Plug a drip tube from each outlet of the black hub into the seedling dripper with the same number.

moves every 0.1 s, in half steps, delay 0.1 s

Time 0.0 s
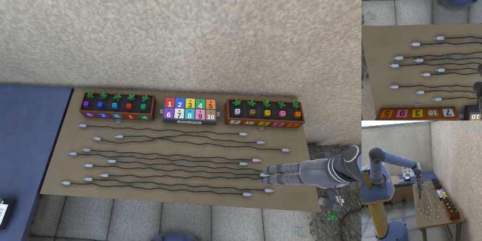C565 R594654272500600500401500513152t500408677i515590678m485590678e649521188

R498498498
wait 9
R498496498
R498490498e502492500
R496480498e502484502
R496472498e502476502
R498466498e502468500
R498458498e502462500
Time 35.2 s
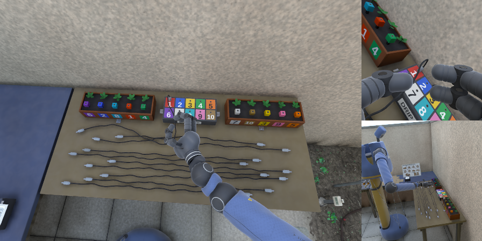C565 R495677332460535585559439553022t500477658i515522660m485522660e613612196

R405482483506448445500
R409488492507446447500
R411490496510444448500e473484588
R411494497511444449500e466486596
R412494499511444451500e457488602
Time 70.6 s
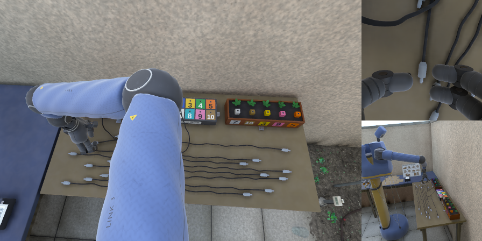C565 R399715324501600500525500403022t500477659i515522660m485522660e491580300

R506536499
R501526497
R499516498502500499500
R497506499
hold
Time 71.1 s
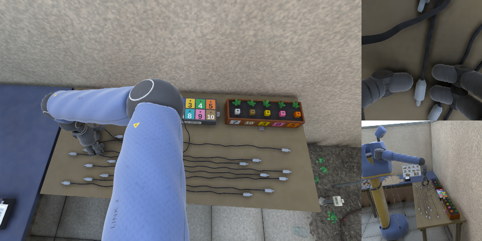C565 R402725325500600500529500404022t500477659i515522660m485522660e492586298

hold
hold
Rt500504500i500496500m500496500
Ri500495500m500495500
Rt500504500i500495500m500495500
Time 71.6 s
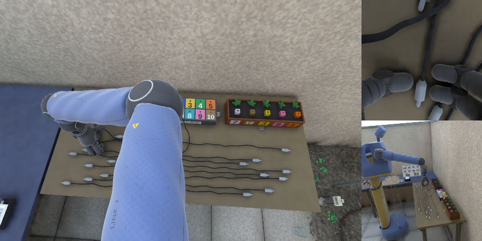C565 R402725325500600500529500404021t500478659i515521660m485521660e491586298

Rt500503500i500495500m500495500
Rt500503500i500496500m500496500
Rt500503500
Rt500502498i500497499m500497499
Rt500508495i500493496m500493496
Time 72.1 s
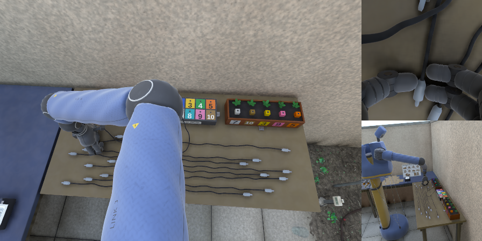C565 R401725325500600500529500404008t500483659i515514660m485515660e491586298

Rt500508495i500492496m500492496
Rt500506497i500495498m500494497
Rt500505498m500494498
Rt500504499i500498500
Rt500503499i500499500m500495499
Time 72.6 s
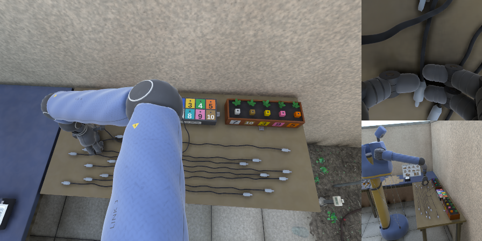C565 R402725325500600500529500404003t500486657i515510658m485513659e491586298

R499498498i500498499
R499488498t500508496i500494497m500492496
R499476498t500511494i500491496m500489494
R499462498t500512494m500488494
R497452499t500512493i500492496
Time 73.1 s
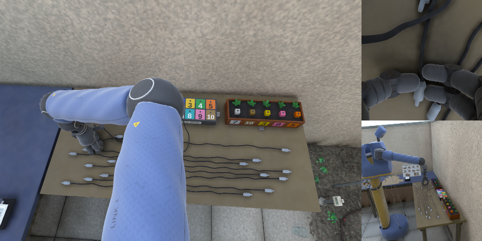C565 R402722324500600500528500404002t500486658i515509659m485513660e492584299

R499438498502508505500t500512493m500487494
R501430497506520513500t500513493i500492496e562466508
R504438498512538523500t500513492i500492495m500486493
R505454496515554535500t500514491i500491495m500485493
R504464494513560540500
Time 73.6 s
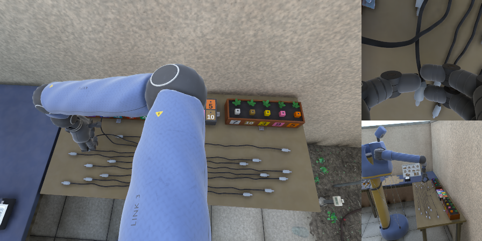C565 R402706325491599507512508401000t500487658i515507659m485513660e506577300

R502466495512562543500
R500470496508562542500
R502472495504562544500
R502474495502562545500e596566440
R501476493501562548500e586568436
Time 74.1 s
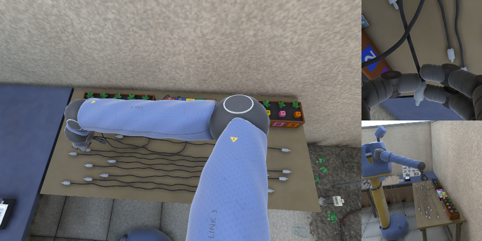C565 R402697324465589529452509413000t500487658i515507658m485513661e537591289

R499478494499560548500e578572433
R500480496495558548500
R500478496493556549500
R499480494494554551500
R499482494493550549500e537570431
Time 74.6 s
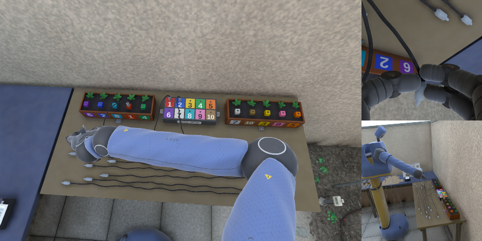C565 R402690324452572550415476452000t500487658i515506658m485513661e555609273

R500482496490548548500e526564436
R498482496491546550500e516564438
R498482496491544550500
R498482496489542551500
R497482497490542552500
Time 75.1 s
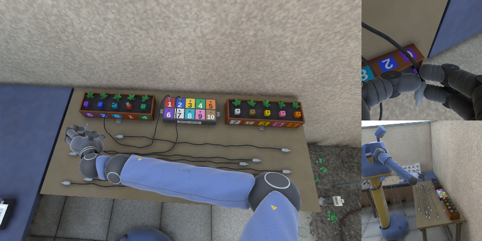C565 R402684324449555566424435495000t500487658i515506658m485513661e561627256

R497480497489542555500e482570440
R497478499488542558500e474570441
R497476499488542562500e466572438
R498476501489542564500e457574436
R497476503491540563500e450572437
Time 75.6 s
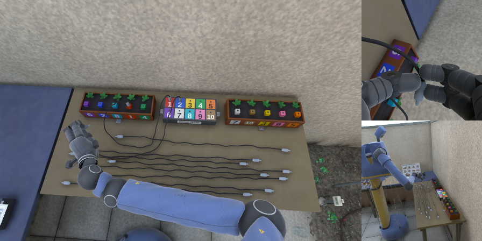C565 R403677324452538579472408527000t500487658i515506658m485513661e557644240

R498478510491538565500e445568439
R499484518492536567500e440562443
R499492527493536569500e435558448
R499498533495534568500e429554453
R497500538497532569500e422552456
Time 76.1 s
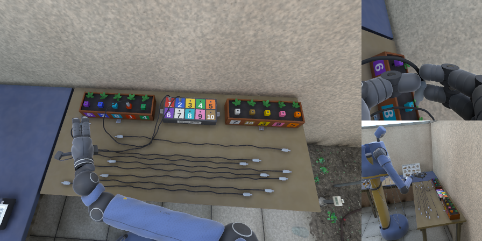C565 R404671329462520590541416536000t500487658i515506658m485513661e544661225

R498504545500532570500e415548461
R497506554502530569500e408540469
R496508570503528571500e397532480
R497512587506526567500e391524496
R498524595506520548500e408510514
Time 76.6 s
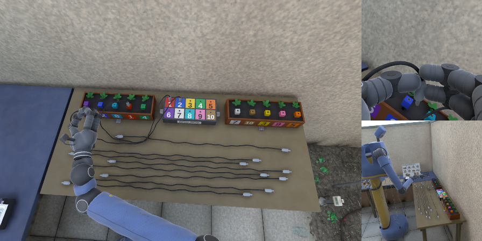C565 R405671345481502598591463519000t500487658i515506658m485513661e521672217

R500534594503512527500e430498529
R500546565501506513500e455496522
R499554533
R497550512
R495538504
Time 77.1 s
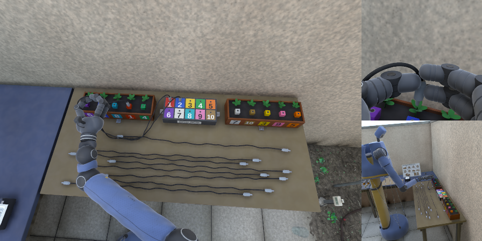C565 R406681365491495599599487508000t500487658i515506658m485513661e505672221

R496520500
R497506499
hold
hold
R499506498496500500500
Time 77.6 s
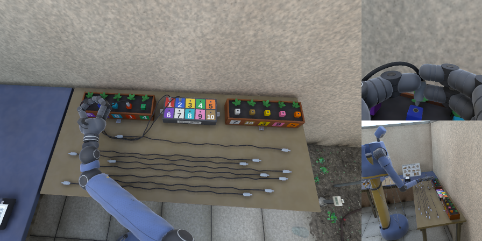C565 R406687366491496599599486508000t500487658i515506658m485513661e503673220

R499512498493500499500
R500512500
R499510503
R497506503
R497504503
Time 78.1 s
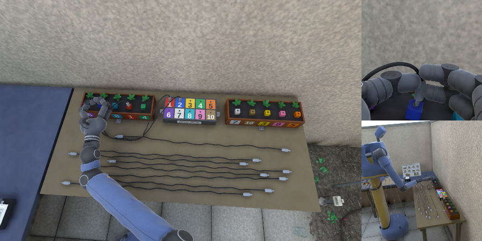C565 R406689366491499600599486509000t500487658i515506658m485513661e503673220

R498506501
R499506498e502496505
R498506496
R499508498
R499508498
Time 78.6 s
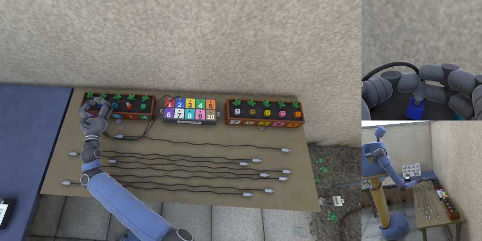C565 R406691367491499600599486509000t500487658i515506658m485513661e502672221

hold
hold
R501510497
R500518496
R500524496
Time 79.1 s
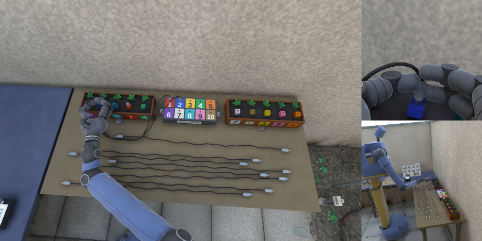C565 R406692367491499600599486509000t500487658i515506658m485513661e502673221

R500530496
R501526497
hold
hold
R501514497t500512492i500494496m500486493
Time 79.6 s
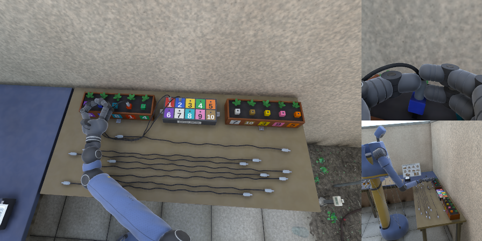C565 R405693367491499600599487509000t500487658i515506658m485513661e501673220

R501510497t500503496i500503499m500495496
R501506497t500493499i500512501m500505498
R500502496t500490501i500515502m500508499
R500498496t500490501i500514502m500508500
R499490498t500492501i500507501m500507501
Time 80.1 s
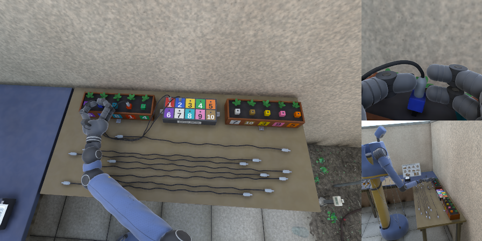C565 R406694367491499600599486509016t500480658i515518659m485519659e501673220

Rt500495501m500505501
R498492495i500499500
R498488477i500499500e515502494
R501482454e527506482
R505472428500498500500t500501500m500499500e537510466
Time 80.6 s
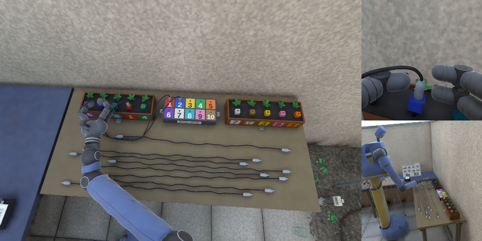C565 R406691364491499600599486509026t500474659i515521660m485524660e503673219

R506456410501496497500e549512457
R510440397502492490500t500502500m500498500e571506458
R517432394502486484500t500502500m500498500e590502456
R546444416501484482500e611490455
R577460442502484479500e635474469
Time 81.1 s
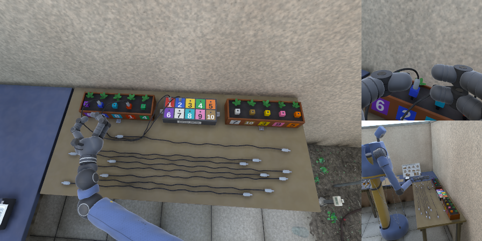C565 R410678338483501598596478517023t500476659i515521660m485522660e520675208

R596476464502482479500e651456486
R601488477500482480500e655442495
R605492485499482478500e652428499
R604492487499482478500e648416498
R602494488498482477500e641408497
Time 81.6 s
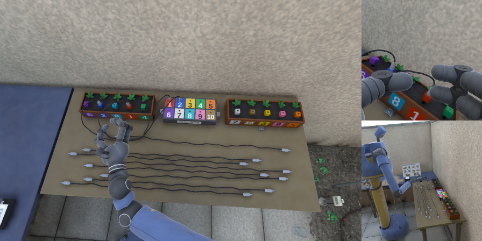C565 R436673330468507595586460532022t500477659i515521660m485522660e559663203

R603494490496482476500e636400497
R603496490494482476500e627394495
R605494491494482476500e622384494
R605496491493482475500e614376491
R610496493492482471500e606370488
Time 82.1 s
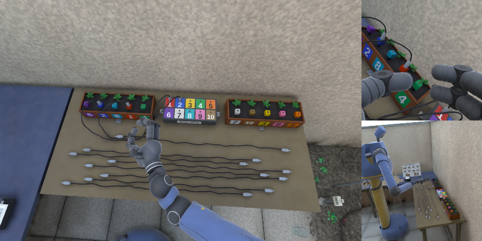C565 R464673327457520588569445546022t500477659i515521660m485522660e594636202

R614494491489482470500e598366483
R619494492489482470500e588364481
R626494493486480467500
R635496493482480464500
R639494493480484465500
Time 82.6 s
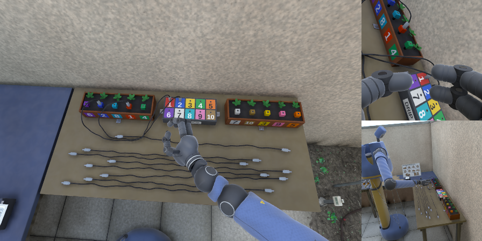C565 R497673324452542577542434562022t500477659i515521660m485522660e619601197

R636494492478486466500
R631496495477486467500
R631496495475488467500
R633498494473492468500e515438494
R635498495473494468500e511448500
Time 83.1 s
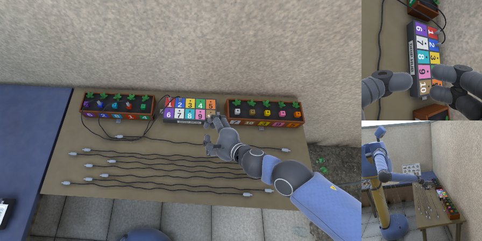C565 R534673321461569560514440578022t500477659i515521660m485522660e629574189

R635498495472496471500
R637500494471498473500
R635502495472500475500
R637506494470502476500
R638508496471504478500
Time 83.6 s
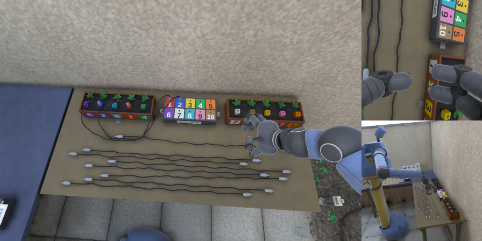C565 R572675319479589540499459591022t500477659i515521660m485522660e631565189

R638510496471504480500
R635514495470506482500e488508547
R635520495474508485500
R632530497476508486500
R625548495477506488500
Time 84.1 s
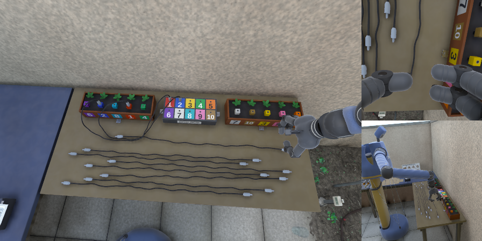C565 R610680317493598517500483599022t500477659i515521660m485522660e629566198

R598574499478506490500
R571594502481508491500
R539594505488506492500
R519580503493504494500
R504546500
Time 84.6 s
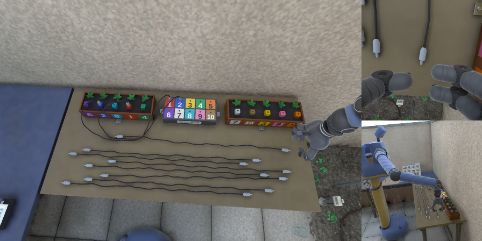C565 R632702317499600501505500600022t500477659i515521660m485522660e622577214

hold
R497498499
hold
hold
hold
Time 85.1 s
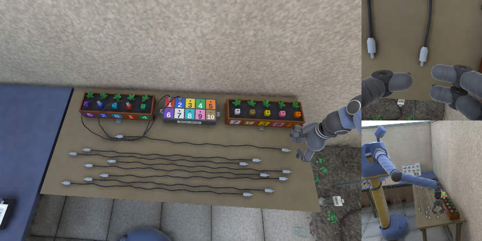C565 R632706317500600500505500600022t500477659i515521660m485522660e620581216

R496496502
hold
hold
R497496499
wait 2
R488512499
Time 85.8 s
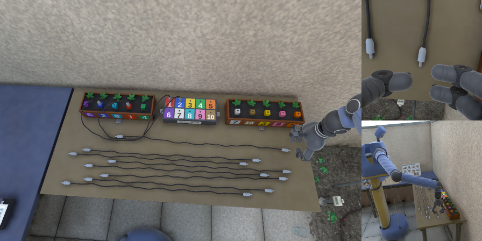C565 R632706317500600500505500600022t500477659i515521660m485522660e619581217

R478528499
R468544501
R465550500500502500500e484524518
R472548497
R484540498
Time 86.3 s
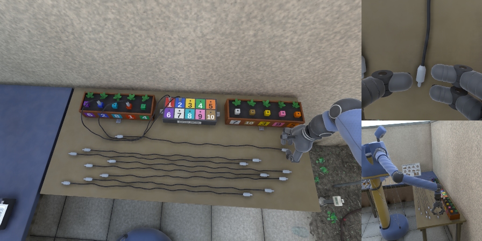C565 R625717318500600500506500600022t500477659i515521660m485522660e617585219

R492530497
R496522500
R497516499
R498512496
hold
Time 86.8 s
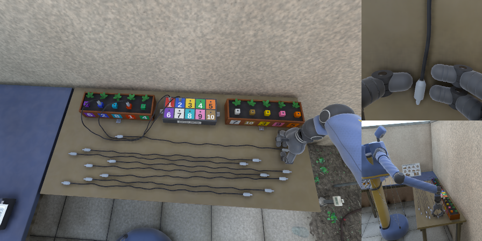C565 R624724318500600500506500600022t500477659i515521660m485522660e614589221

hold
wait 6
Rt500505500i500495500m500495500
hold
Ri500495500m500495500
Rt500504500i500496500m500495500
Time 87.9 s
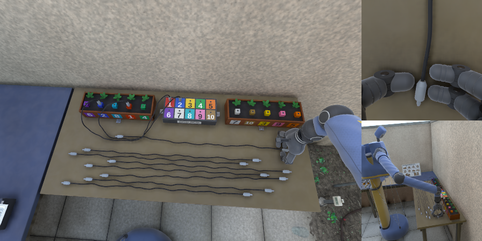C565 R624725318500600500506500600015t500480659i515518660m485518660e614590221

hold
Rt500499499i500499500m500499500
Rt500504497i500496498m500496498
Rt500509494i500492496m500492495
R498496496t500512493i500490495m500490494
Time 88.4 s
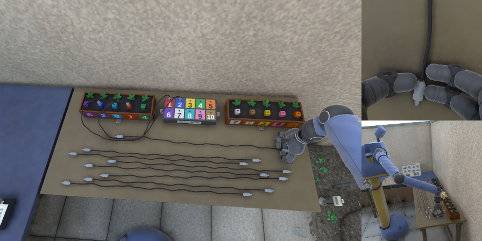C565 R624725318500600500506500600008t500483658i515514659m485514660e614590221

Rt500510495i500492497m500491496
Rt500506498i500496499m500493498
Rt500502500i500500501m500495499
Rt500501500i500501501m500496499
Rt500501501m500496499
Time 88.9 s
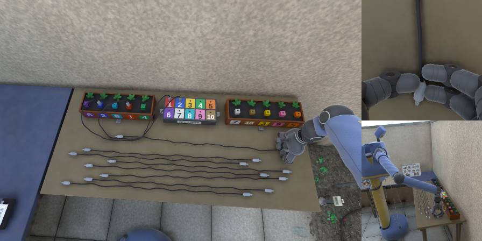C565 R624725318500600500506500600003t500486657i515510659m485514660e615590221

Rt500501500
hold
R499494498t500503499i500498499m500496498
R499484498t500505497i500496498m500494497
R499472498t500507496i500495497m500493496
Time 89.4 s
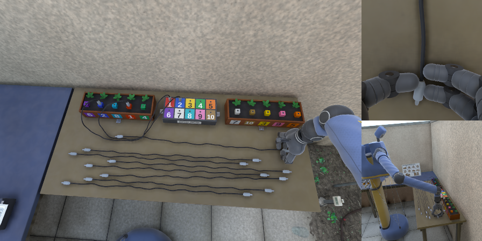C565 R624724318500600500506500600005t500485658i515511660m485513661e615590221

R504458498i500495498
R516450497t500506497
R551450497
R585456495501500502500m500492496
R612466492508504503500
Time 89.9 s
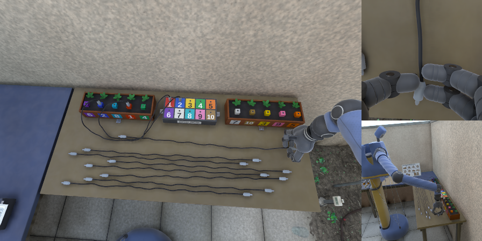C565 R630714317500600500506500600003t500486658i515509659m485513661e617585219

R620468491517510510500
R612454490530520519500t500508496i500495497m500491496e528478449
R592440490542526525500t500510495i500494496m500490495e540470417
R563426494545528528500t500511494i500493496m500488494e541466405
R537422495542530530500t500512493i500491495m500487493e537460405
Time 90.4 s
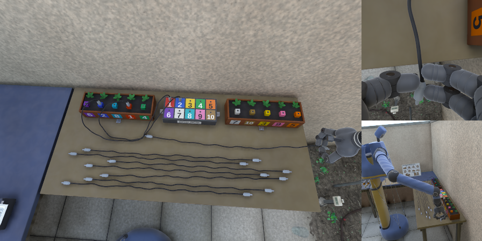C565 R659703316488597521521482596002t500486658i515509659m485513661e624578207

R514428498536528528500t500514492i500491495m500485493
R502436499531524526500i500491495m500485492
R496442500528522525500
R491446500528522523500
R487452499525520522500m500484492
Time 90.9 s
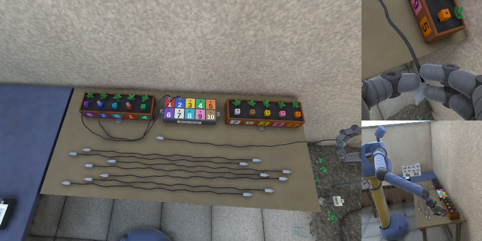C565 R665684317475581553549463579000t500487658i515507658m485513661e632567184

R482458499521518519500
R477464502519518518500
R472466501519516518500
R468468501519516518500
R464470503521518519500
